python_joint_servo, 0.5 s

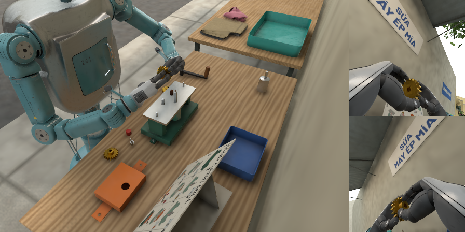R joints 16 12 -19 112 104 -31 -16, 456 3 291, 1 100 0, 80 -1 60, 22, tips 15 28 124, 21 64 125, 4 65 126. L joints 38 44 -53 111 28 19 82, 461 32 289, -1 -100 0, -80 1 -60, 50, tips 15 -11 124, 20 -77 125, 4 -75 126. Torso joints 308. Base. Camera 851 -625 797, -34 64 -69, 88 48 1
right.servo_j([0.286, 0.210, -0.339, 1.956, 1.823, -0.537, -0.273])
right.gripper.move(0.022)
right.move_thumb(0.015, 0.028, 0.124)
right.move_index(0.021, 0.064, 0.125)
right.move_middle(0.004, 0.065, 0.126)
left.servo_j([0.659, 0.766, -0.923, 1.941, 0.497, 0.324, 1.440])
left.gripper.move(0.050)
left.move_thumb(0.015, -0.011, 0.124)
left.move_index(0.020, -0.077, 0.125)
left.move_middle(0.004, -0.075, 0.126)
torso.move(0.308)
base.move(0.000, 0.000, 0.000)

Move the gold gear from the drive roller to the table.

right.servo_j([0.284, 0.209, -0.341, 1.957, 1.821, -0.536, -0.272])
right.gripper.move(0.003)
right.move_thumb(0.016, 0.043, 0.120)
right.move_index(0.020, 0.052, 0.122)
right.move_middle(0.005, 0.060, 0.124)
left.servo_j([0.659, 0.766, -0.922, 1.941, 0.498, 0.323, 1.440])
left.gripper.move(0.035)
left.move_thumb(0.017, -0.037, 0.120)
left.move_index(0.020, -0.062, 0.122)
left.move_middle(0.004, -0.067, 0.124)
